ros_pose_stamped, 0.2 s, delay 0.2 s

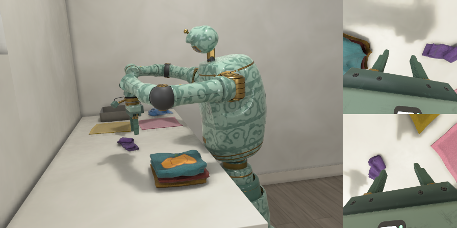R 498 -308 966, 8 14 -99, -50 -85 -16, 70. L 498 82 935, 0 1 -100, 19 -98 0, 55. Base. Camera 506 1372 1282, -13 -97 -22, -99 15 -6
right_pose: {position: {x: 0.4984, y: -0.3076, z: 0.9658}, orientation: {x: -0.962, y: 0.262, z: -0.020, w: 0.076}}
right_gripper: {position: 0.0696}
left_pose: {position: {x: 0.4981, y: 0.0817, z: 0.9350}, orientation: {x: -0.995, y: -0.095, z: -0.002, w: 0.002}}
left_gripper: {position: 0.0546}
base: {forward: 0.0000, left: 0.0000, turn_left: 0.000}

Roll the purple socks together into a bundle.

right_pose: {position: {x: 0.4985, y: -0.3077, z: 0.9657}, orientation: {x: -0.962, y: 0.262, z: -0.020, w: 0.076}}
left_pose: {position: {x: 0.5070, y: 0.0156, z: 0.9036}, orientation: {x: -0.992, y: -0.122, z: -0.005, w: -0.010}}
